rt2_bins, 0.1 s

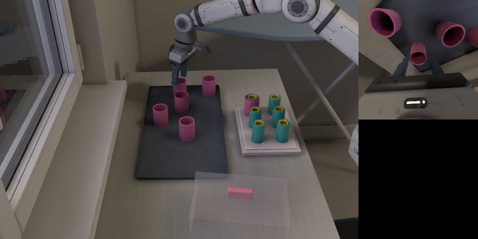R 655 -429 79, 14 -10 -98, 59 81 0, 56. Camera 796 889 821, -8 -82 -57, -99 13 -4

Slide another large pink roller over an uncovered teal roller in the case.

0 128 128 124 128 128 128 125
